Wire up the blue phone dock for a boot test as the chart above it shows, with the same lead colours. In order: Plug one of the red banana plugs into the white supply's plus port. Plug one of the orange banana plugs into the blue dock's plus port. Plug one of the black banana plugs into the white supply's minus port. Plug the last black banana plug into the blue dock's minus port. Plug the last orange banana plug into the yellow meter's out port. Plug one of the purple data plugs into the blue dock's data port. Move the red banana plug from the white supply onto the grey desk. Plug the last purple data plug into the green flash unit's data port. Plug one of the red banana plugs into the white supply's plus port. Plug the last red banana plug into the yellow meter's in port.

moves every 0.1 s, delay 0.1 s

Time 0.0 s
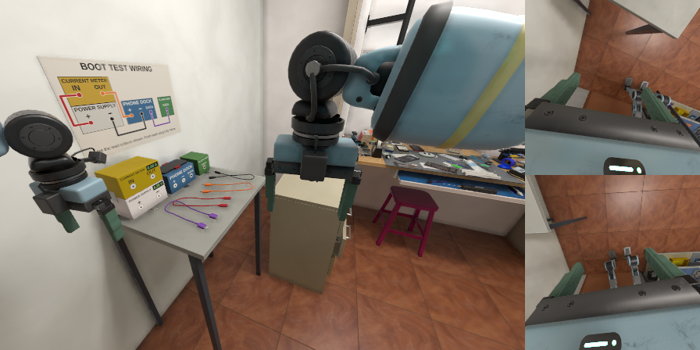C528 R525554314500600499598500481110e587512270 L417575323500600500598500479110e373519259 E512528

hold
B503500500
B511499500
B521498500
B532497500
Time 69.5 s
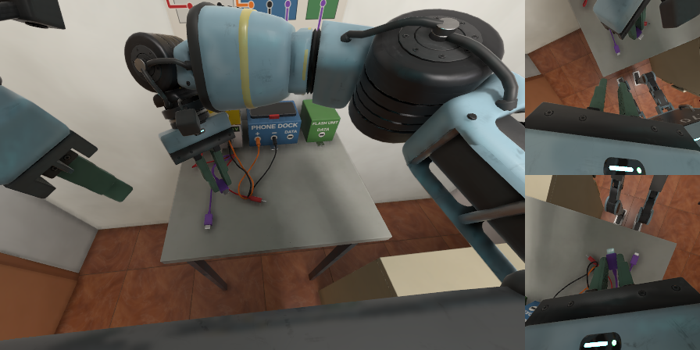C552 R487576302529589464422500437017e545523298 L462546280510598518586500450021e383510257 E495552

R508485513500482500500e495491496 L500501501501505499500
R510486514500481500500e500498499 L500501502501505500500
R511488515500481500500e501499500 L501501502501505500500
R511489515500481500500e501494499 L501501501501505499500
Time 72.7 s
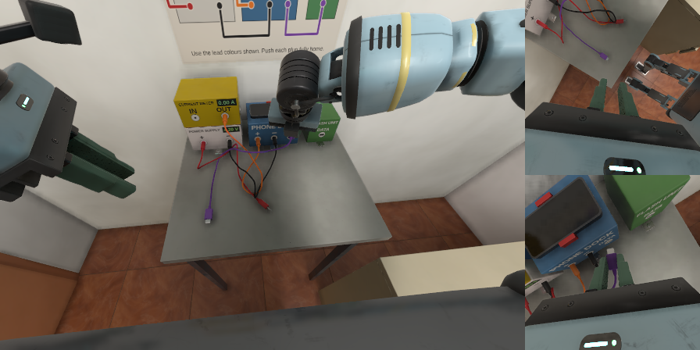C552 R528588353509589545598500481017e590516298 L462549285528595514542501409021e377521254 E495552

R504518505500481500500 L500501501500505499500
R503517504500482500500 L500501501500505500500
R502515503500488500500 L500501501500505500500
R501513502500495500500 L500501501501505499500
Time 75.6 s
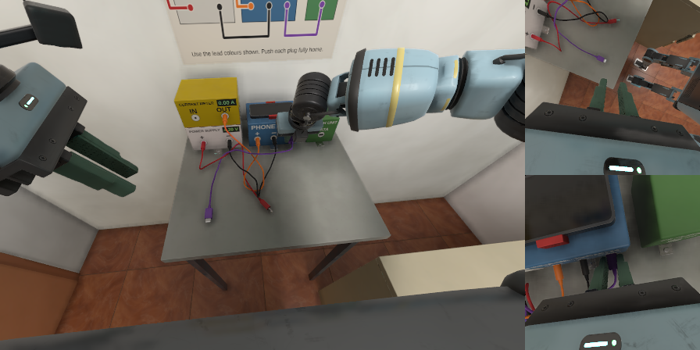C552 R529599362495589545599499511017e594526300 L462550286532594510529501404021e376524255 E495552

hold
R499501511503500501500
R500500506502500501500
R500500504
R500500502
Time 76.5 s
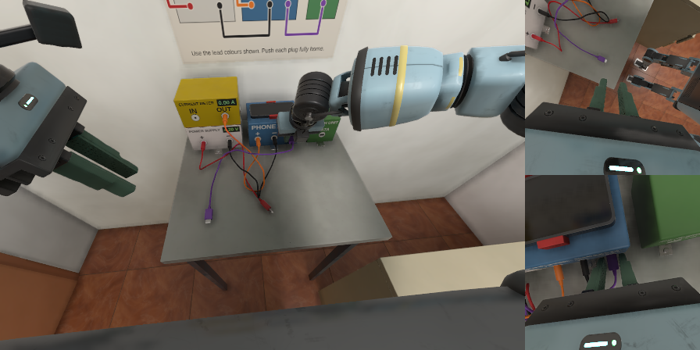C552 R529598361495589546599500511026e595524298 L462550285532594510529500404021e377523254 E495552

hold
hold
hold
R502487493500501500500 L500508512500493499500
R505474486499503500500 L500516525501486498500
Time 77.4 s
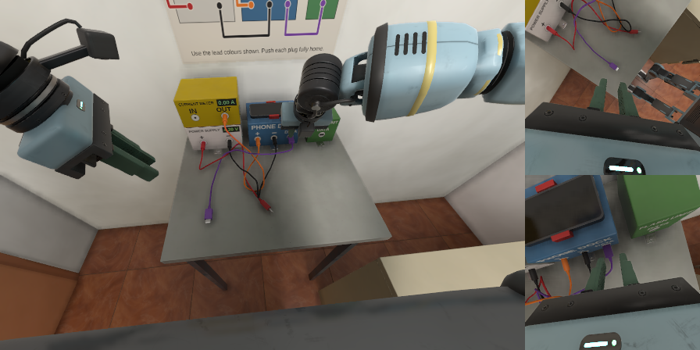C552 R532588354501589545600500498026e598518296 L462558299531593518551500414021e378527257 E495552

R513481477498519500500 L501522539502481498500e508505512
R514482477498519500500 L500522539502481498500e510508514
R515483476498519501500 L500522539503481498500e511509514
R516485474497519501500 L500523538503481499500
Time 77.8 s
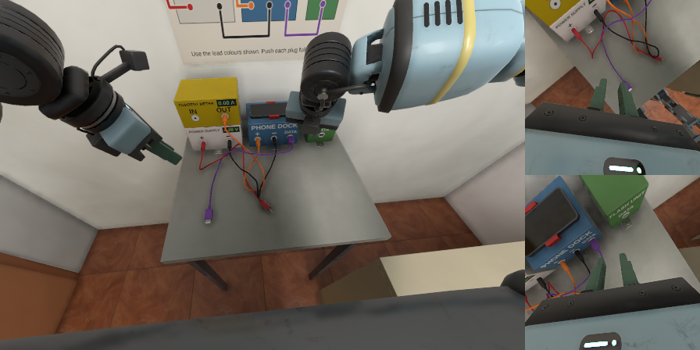C552 R537580345513590541595500470026e600512293 L462567316527592529573500432021e381530262 E495552

R517483473497518501500e508485490 L500521537503481499500
R517484473498518501500 L500521536503481499500
R517484472498519501500 L500521534503480499500
R517484472498519501500 L500520532503480499500
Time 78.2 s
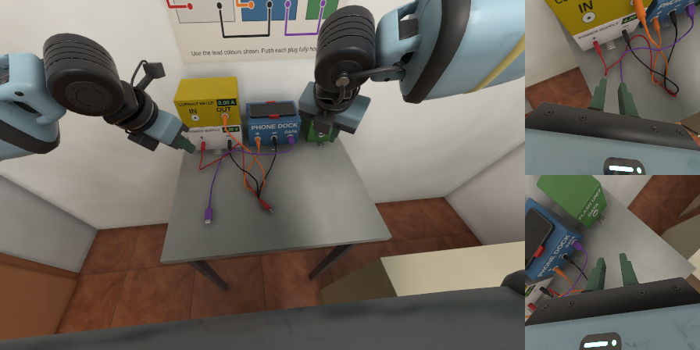C552 R545572333522592533583501445026e604506289 L462577332519590539589500455021e387534269 E495552

R517483472498519501500e513498492 L499519529503481499500
R516484472498519501500e514502493 L499517526503481499500
R516484473498519502500e513498491 L500516523503481500500
R515483474498518502500e512493488 L499515519503482500500
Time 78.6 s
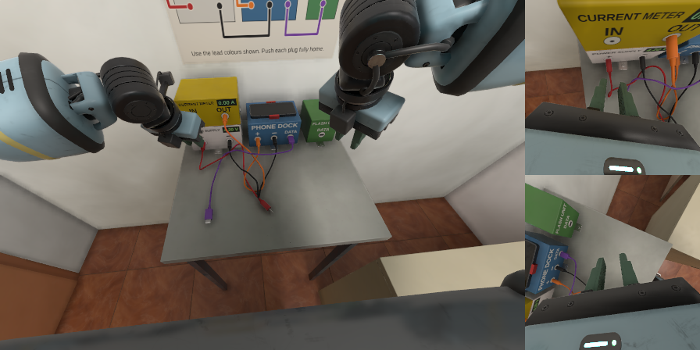C552 R552565321528593524564500423026e610504285 L462585344508588546599500483021e394538275 E495552

R513484476499515501500 L499511514503484500500e513503509
R511486479499511501500 L498510509502486500500e512502508
R507491488499506500500 L499506506501492500500
L500505503
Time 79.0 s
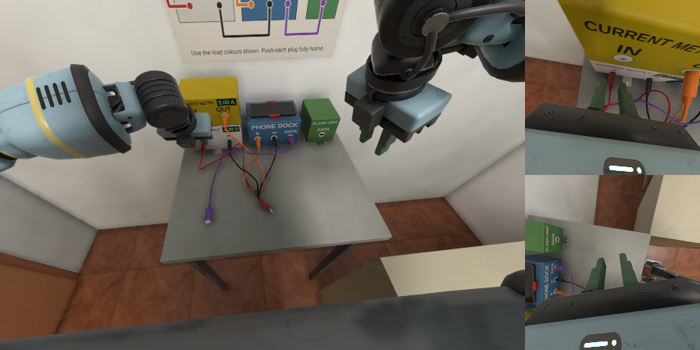C552 R558558311530594516545500411026e615501280 L462591351496587550600500508021e401539280 E495552

hold
R499500501500500500500
R500500500
hold
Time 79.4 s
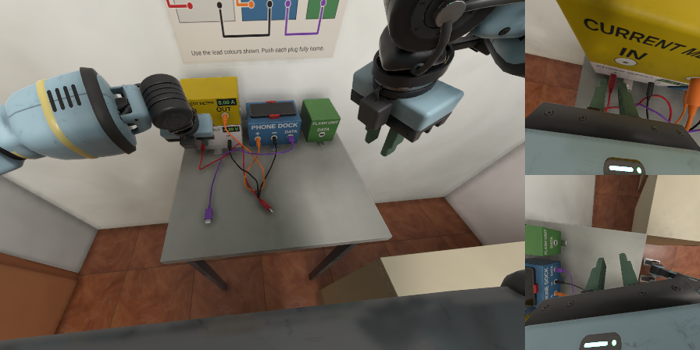C552 R558557310531594515543500410026e615501279 L462592352495587550599500510021e401540280 E495552

hold
hold
L500505504
L500511507
L500513506
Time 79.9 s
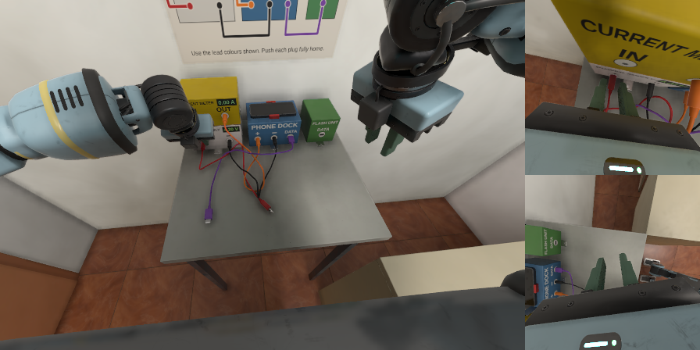C552 R558557310531594515544500410026e615501279 L462592352495587550600500510021e402540281 E495552

L500511503
L500507501
hold
hold
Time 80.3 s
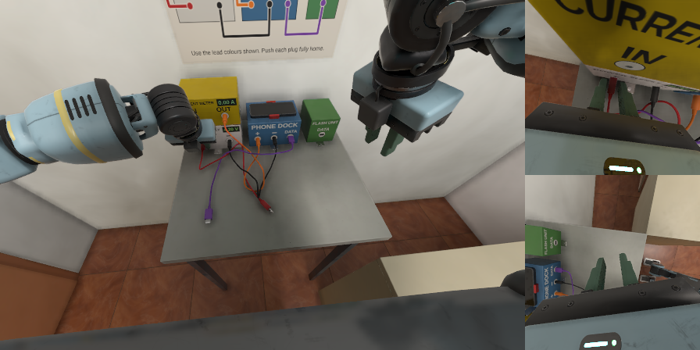C552 R558557310531594515544500410026e615501279 L461597354495587550600500510021e403543281 E495552

L500500500501500500479
hold
L500500500500500500500
hold
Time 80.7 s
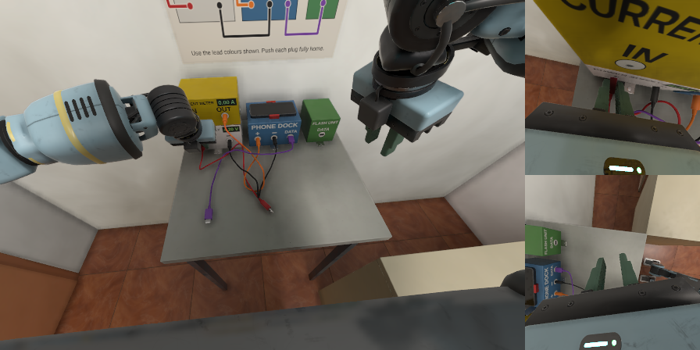C552 R558557310531594515544500410026e615501279 L461597354495586550600500510011e403543281 E495552

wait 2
L501500497499500500500
L501499494
L501499490498500500500
L502498487497500500500
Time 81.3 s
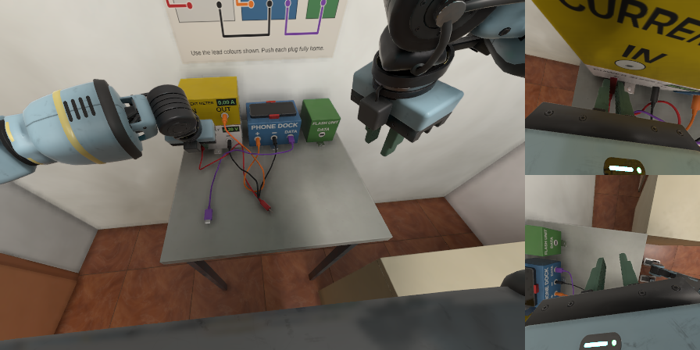C552 R558557310531594515544500410026e615501278 L461597353495586550599500510011e402543280 E495552

L502498485
L503499484
L503499483498500500500
L503499483
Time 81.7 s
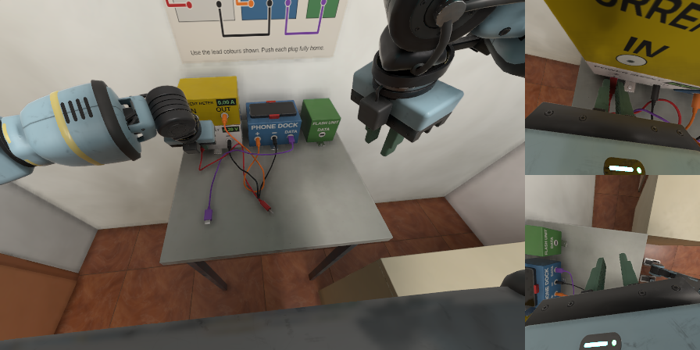C552 R558558310531594514544499410026e615501278 L461597352495586550599500510011e402543280 E495552

L502500485499500500500
L500500494501500500500
L500502497
L500501499
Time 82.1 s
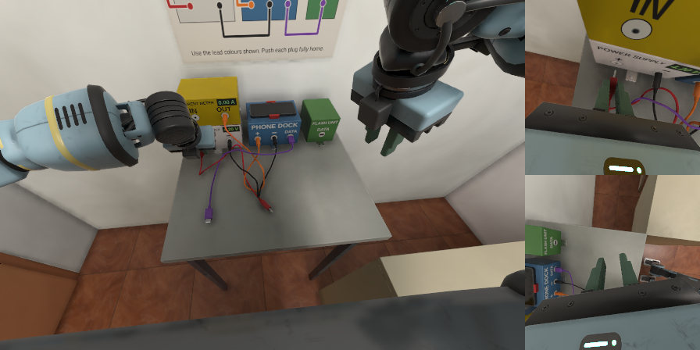C552 R558557310531594515544500410026e615501279 L462597348495587550599500510011e400543280 E495552

hold
hold
hold
R500500499500505500500 L502493490500502500500e495493497
R499500498500509500500 L505485481500505500500e492489495
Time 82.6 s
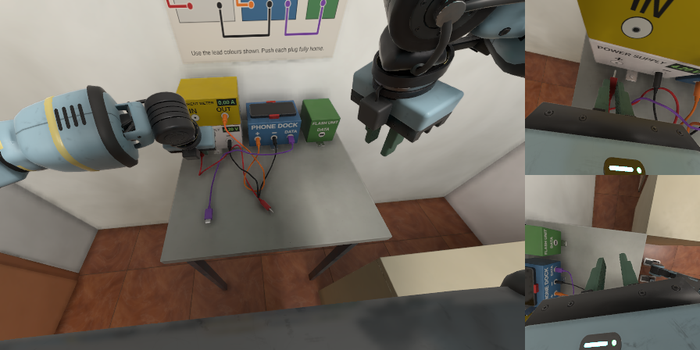C552 R558557310531594515544500410026e615501279 L462597347495587550599500510011e400543279 E495552

R499499498500511500500 L505485481500510500500e488491492
R499500498500511500500 L505490485500516500500e488495491
R499500498500511500500 L506493488500518500500
R499500498500511500500 L508493487500519500500
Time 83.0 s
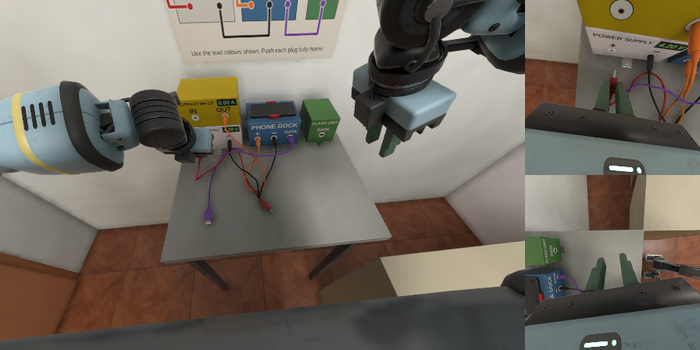C552 R558558309533594510530500404026e613500280 L464592340502586550600500495011e395540276 E495552

R499501498500511500500 L508494486499519500500
R499500498500511500500 L508494487500519500500
R499500498500511500500 L509495487500519500500
R499500498500511500500 L509495486499519500500
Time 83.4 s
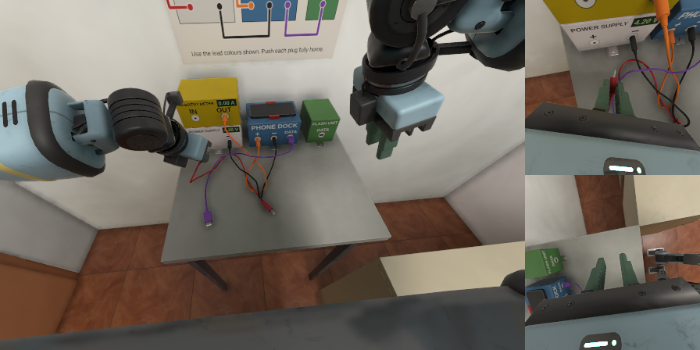C552 R558558308534594504513500401026e612500281 L468589335516586548595500467011e391540273 E495552

R500500498500511499500 L509496486499519500500e493496494
R499500497500511499500 L510496486500519500500e493496494
R499500498500511500500 L510497485500519500500e496499496
R499500498500511500500 L510497486500519500500e497500497
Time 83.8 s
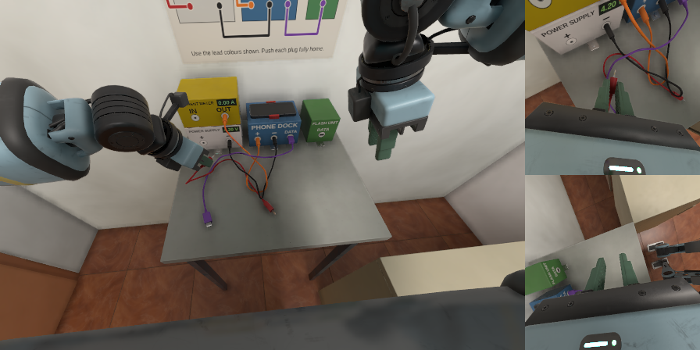C552 R557558307536593498496500400026e610499282 L472587328529587541581501442011e388538270 E495552

R499500498500510500500 L510499486499519499500e497501497
R499499498500510500500 L510498486499519499500
R499500498500511500500 L510499486500519500500
R499501498500511500500 L510500486500519500500
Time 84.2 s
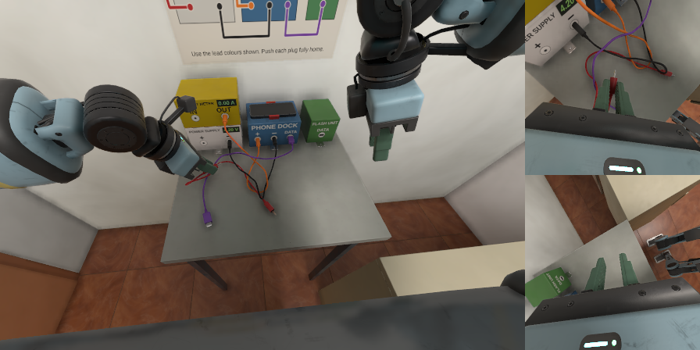C552 R557558306535593493480500402026e609499282 L476587322540586531561500421011e387539269 E495552

R498500498500511500500 L510501486500519500500
R498500498500511500500 L510502486500519500500
R499500498500511500500 L510502486500519500500
R499500498500511500500e498497498 L509502487500519500500
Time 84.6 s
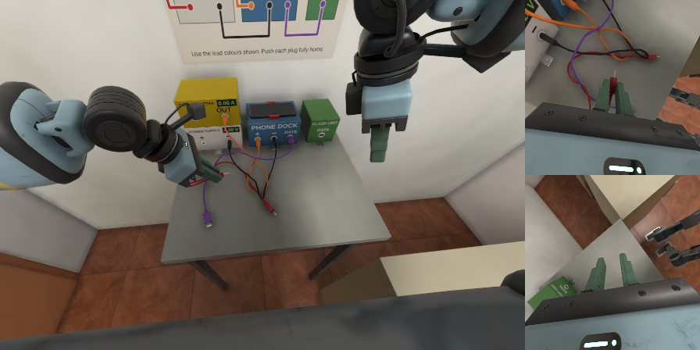C552 R556558305533593487464500407026e609499282 L481587316547586518536500407011e387540269 E495552

R499500498500511500500 L509503487500519500500e507501506
R498500497500511500500 L509503487500520500500
R498500498500511500500 L509503488500519500500
R499500498499511500500 L508505488499519500500
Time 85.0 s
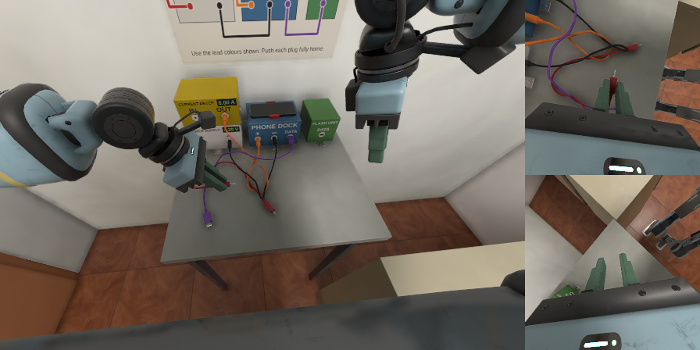C552 R556557304531593482449500414026e608498282 L485587310550586504508500400011e389541271 E495552

R499500498500510500500 L508505489500519500500
R499500498500511500500 L507506489500519500500
R498500498500511500500 L507506490500519500500
R498500498500511500500 L506507491500519500500
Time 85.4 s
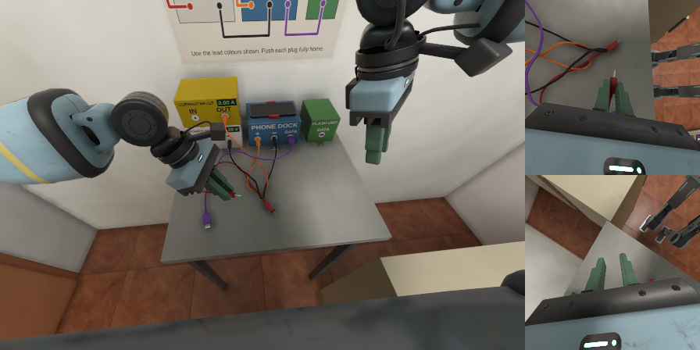C552 R555557303528593477436500423026e608498281 L488590305549586490479500402011e393544275 E495552

R498500498500511500500 L506508491500519500500e511503508
R498500499499511500500 L505508491500519500500
R499500498499511500500e503508503 L505508492500519501500
R499500498500510499500 L504509493500519501500
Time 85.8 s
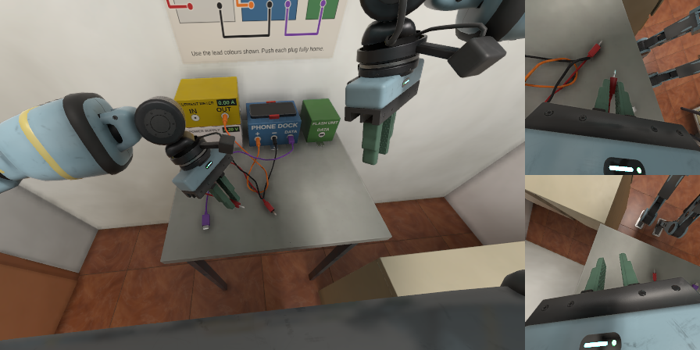C552 R554557303523593472424500435026e609498281 L490593301544586476452500412011e398546278 E495552

R499500499500510500500 L503510494500519500500
R498500498500511500500 L502510494500519500500
R498500498500511500500 L501511495500519500500
R498500498500511500500 L500512496500518500500
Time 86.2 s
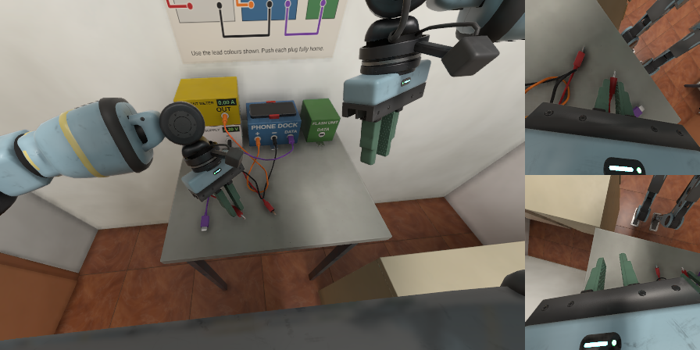C552 R554557302519593468414500448026e610500282 L492597298535586464429500430011e405549282 E495552

R498500499500511500500 L500514497500515500500e511504505
R498500499500510500500e504505501 L499514498500511500510
R499500499500506500500 L499508499500506500500
hold
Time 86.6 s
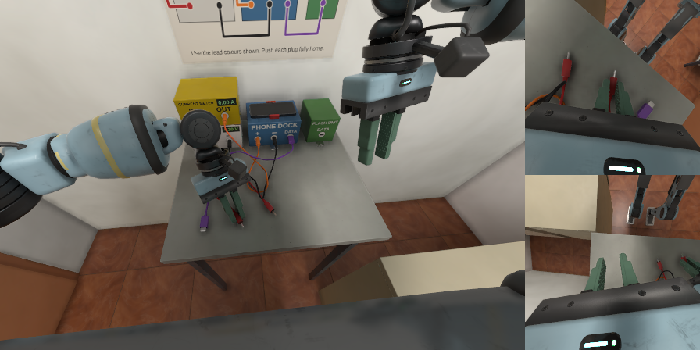C552 R553557301514593466407500463026e611500281 L492603297527586457415500448017e410552284 E495552

L500501500500500500497
hold
hold
hold
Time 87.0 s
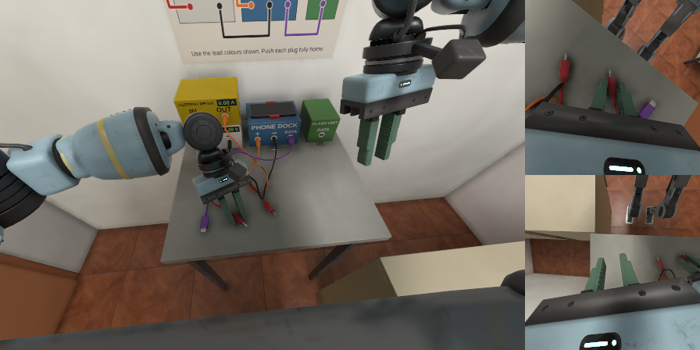C552 R553558301513593465407500464026e612501282 L492603297526586457414500449019e410552284 E495552

hold
R485506499499502500500 L497484496501500501500
R469513498499504500500 L493468492502499501500
R458517496499504499500 L485459491504498502503
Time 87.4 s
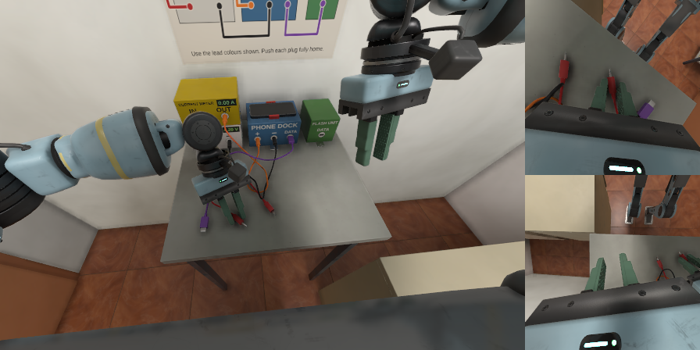C552 R550559301513593465406500466026e610501283 L491601296525587457414500449019e409551284 E495552

R453519495498505500500 L476457491507498504500e478469490
R450520495498505500500 L471455493508498505500e476466487
R451519496499505500500 L468457494508498506500e475471484
R451519496499505500500 L465459495507498505500e475474481
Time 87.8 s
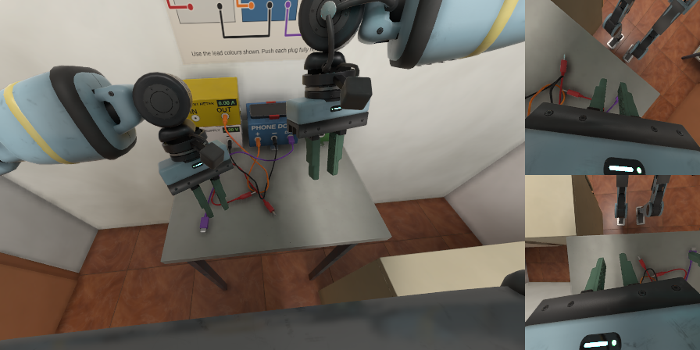C552 R531567299511592461404500472026e595503291 L482583293522592466416501446022e400539280 E495552

R450519496499505500500 L464460496507498505500e477475480
R450519496499505500500 L463460496507498505500e478477478
R451519496499505500500 L463461496506498505500e480480478
R451519495498505500500 L464460496506498505500e482481478
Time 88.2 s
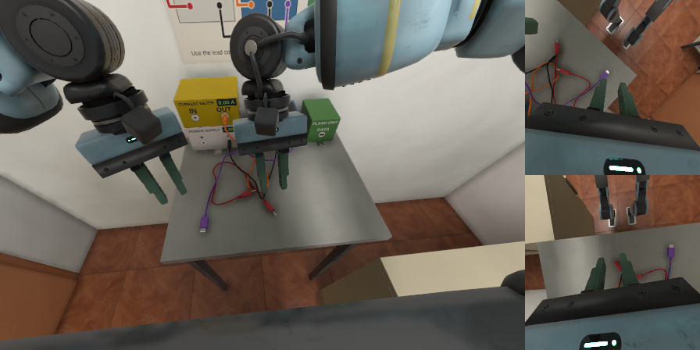C552 R512574298510591459402500478026e576507297 L469567291517596477417501444022e390528271 E495552

R451520496498505501500 L466461496506498505500e484481478
R452522496499506501500 L471467496504499503500e488484481
R454523496499506500500 L479474497e492491487
R458524497498506500500 L489486499
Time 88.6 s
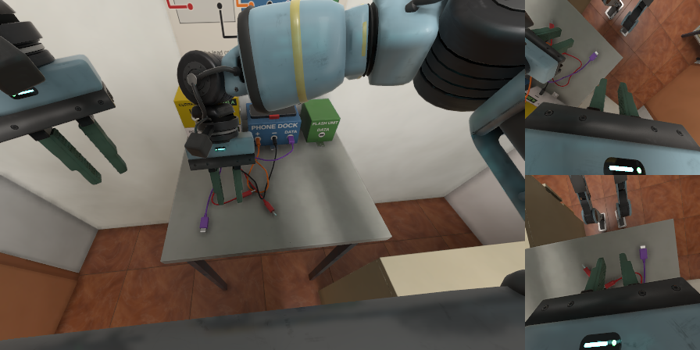C552 R488584296506590456401500487026e556515298 L452549289511599487419501442022e383520261 E495552

R465523497498506500500
R478518499499505500500 L500500500
R490512499
R497507500
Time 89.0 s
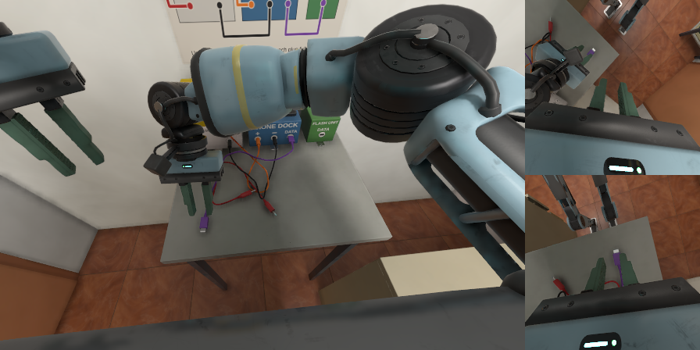C552 R474592294503588453400500495026e543524297 L449545288510599487419501442022e382519260 E495552

R499504500
hold
R500501500
hold
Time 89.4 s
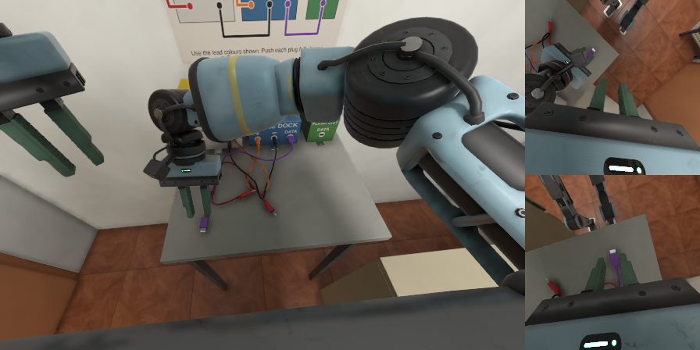C552 R472595294502588453400500496026e542525297 L449545288510599486419501442022e382519260 E495552

hold
hold
R500507500500499500500
R500514499
R500518499
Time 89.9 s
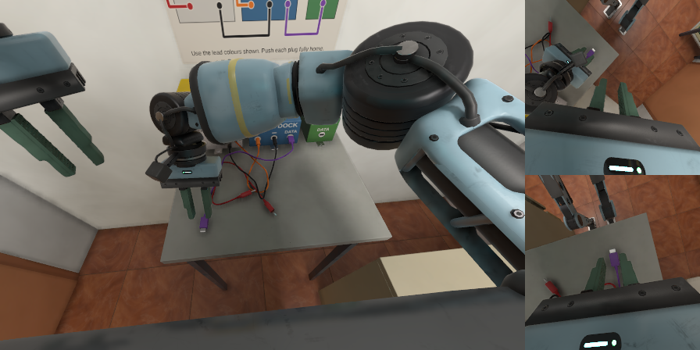C552 R472597294502588453400500495026e541526297 L449545288510599486419501442022e382519260 E495552

R500519499
R500516500
R500511500
R500506500
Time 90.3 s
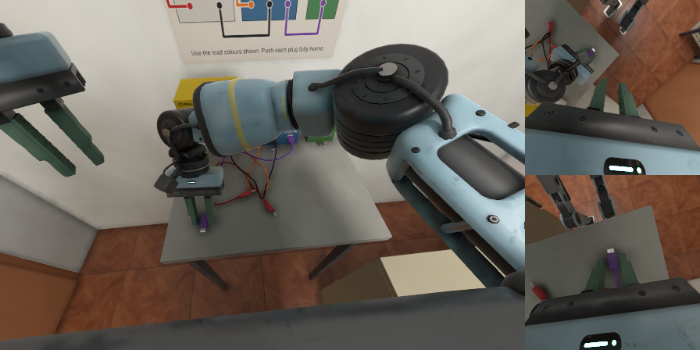C552 R472604294503588453400500495026e540530297 L449545288510599486419501442022e382519260 E495552

hold
R500501500500500500474
hold
hold
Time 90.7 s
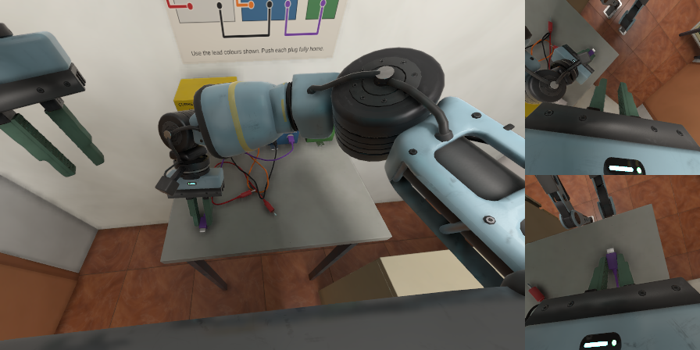C552 R472605294502588453400500495017e540531297 L449545288510599486419501442022e382519260 E495552

hold
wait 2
R504484498500499500500e504485500
R508468497500497500500
R510468499500490500500
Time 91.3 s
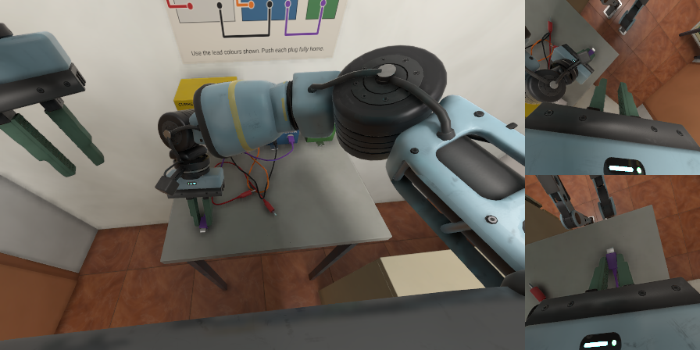C552 R472603293503588453400500494017e541529297 L449545288510599486419501442022e382519260 E495552

R511478501500484500500
R512484504500481499500
R513485505500480499500
R514487506500480500500
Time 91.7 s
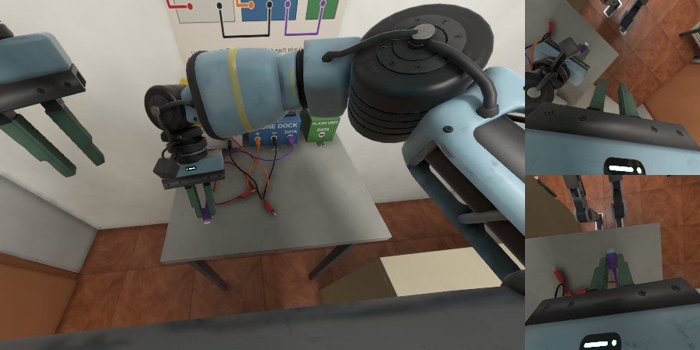C552 R477592294512588455403500474017e542522296 L449545288510599486419501442022e382519260 E495552

R516488508500481500500
R517489510500481500500
R518490511500480500500
R519491511500480499500
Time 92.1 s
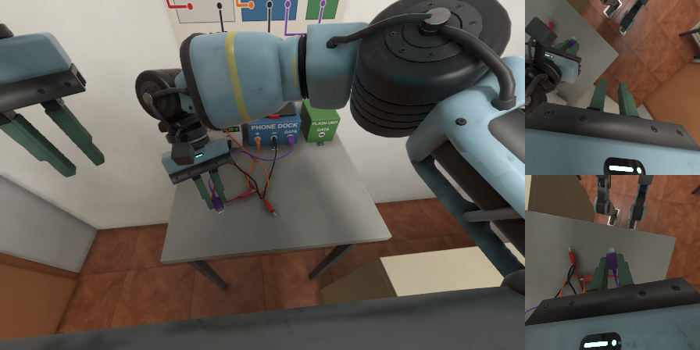C552 R484586297524588460415500447017e542520296 L449545288510599486419501442022e382519260 E495552

R520492512500481499500
R520493514500481500500
R521494515500481500500
R522495515500481499500
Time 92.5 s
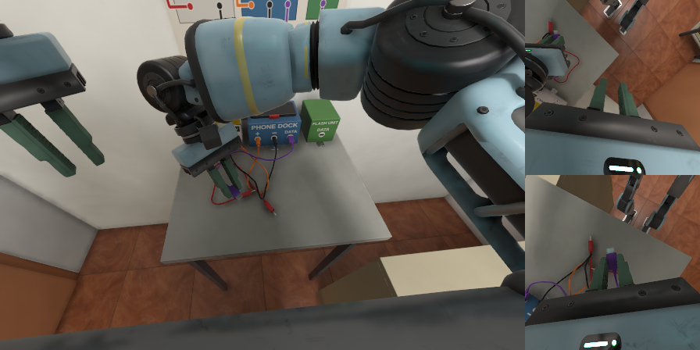C552 R492583303535588469434500425017e545518296 L449545288510599486419501442022e382519260 E495552

R522495516500481499500e511491500
R522496517500480500500
R523497517500480500500
R523498517500481500500
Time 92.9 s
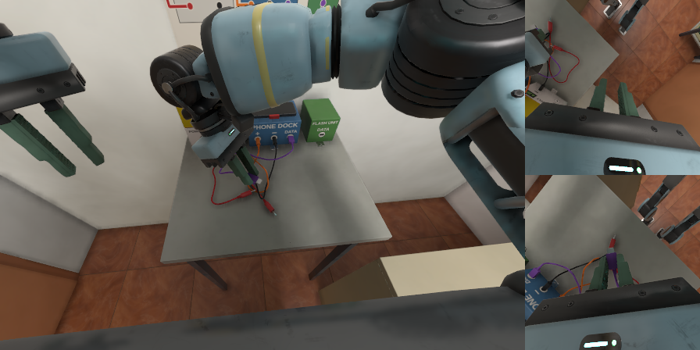C552 R502581310543588481459500409017e550514297 L449545288510599486419501442022e382519260 E495552

R523499518500481500500
R524500519500481499500
R524501519501481499500
R523501520501481500500
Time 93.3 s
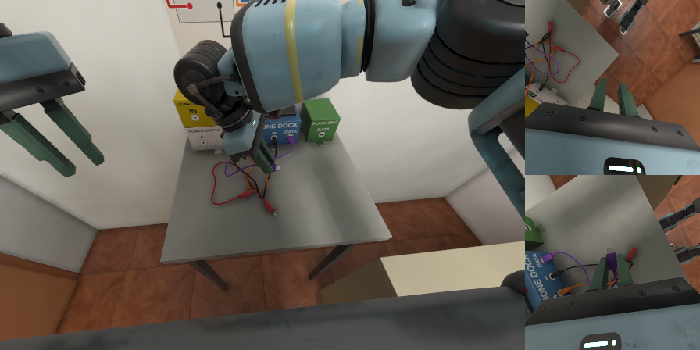C552 R511580316546588492484499401017e558512298 L449545288510599486419501442022e382519260 E495552

R523501520500481500500
R523502519500480500500
R523503519500480500500
R522504519500481500500e523497499
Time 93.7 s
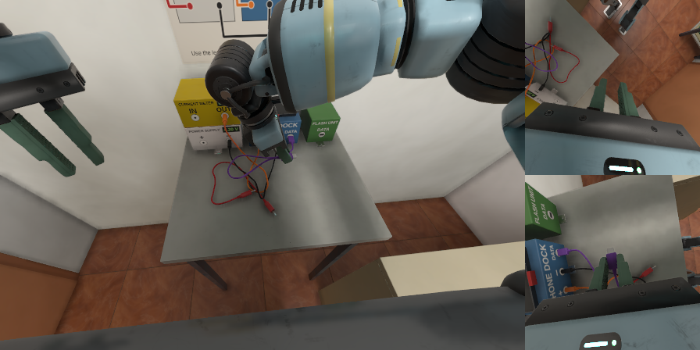C552 R523581326546588508517500401017e568511298 L449545288510599486419501442022e382519260 E495552

R522504519500481500500e522496498
R521504519500481500500
R521505519500481500500
R521506519500480499500
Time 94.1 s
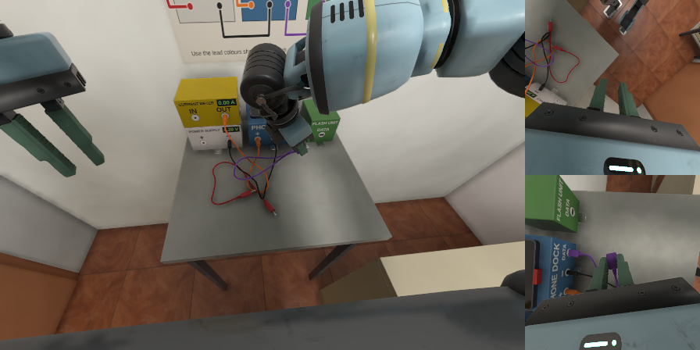C552 R532583334542589521544500410017e578510298 L449545288510599486419501442022e382519260 E495552

R520506518500480499500
R518506517500481500500
R517507517500481500500
R517507517500481500500
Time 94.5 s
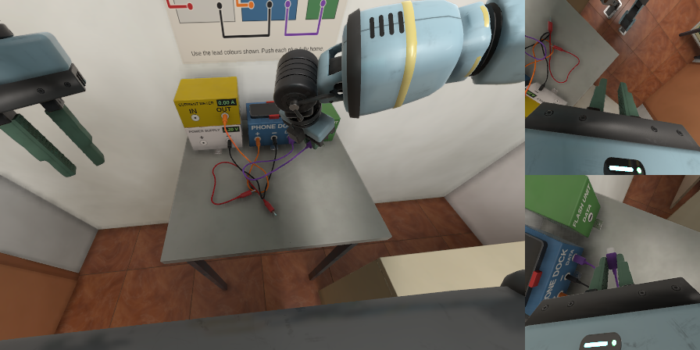C552 R541586342534588532569500427017e589512296 L449545288510599486419501442022e382519260 E495552

R516507515500481500500
R515507515500481500500
R514508514500481500500
R512509513500480500500e520505493
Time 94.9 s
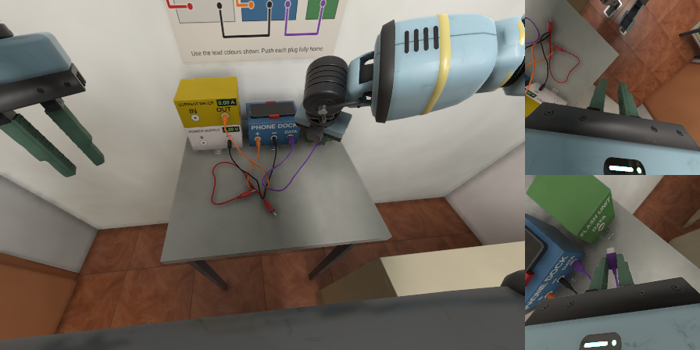C552 R548589349524588540587500450017e600514294 L449545288510599486419501442022e382519260 E495552

R511509512500480500500
R510508511500481500500
R508509509500481500500
R506509508500481500500
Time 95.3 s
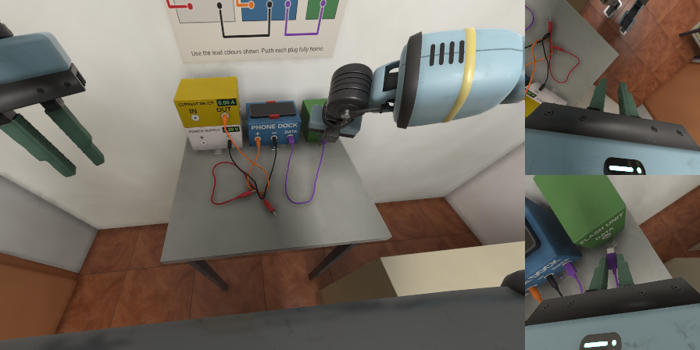C552 R553593354511589545597500477017e608517291 L449545288510599486419501442022e382519260 E495552

R505509508501481500500
R504509506501484500500
R502508504500488500500
R501506503500494500500
